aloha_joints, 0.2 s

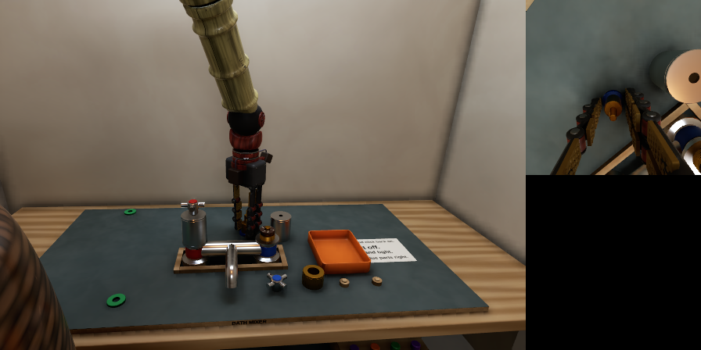R joints 12 60 27 56 0 36 -164, 724 -149 40, 1 0 -100, -48 -88 0, 35. Torso joints 417. Base. Camera -3 -287 448, 93 12 -34, 14 -99 3
[0.214, 1.049, 0.476, 0.975, 0.004, 0.625, -2.858, 0.26, 0.417, 0.000, 0.000, 0.000]

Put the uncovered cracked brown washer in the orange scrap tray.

[0.215, 1.038, 0.477, 0.982, 0.004, 0.628, -2.858, 0.26, 0.417, 0.000, 0.000, 0.000]
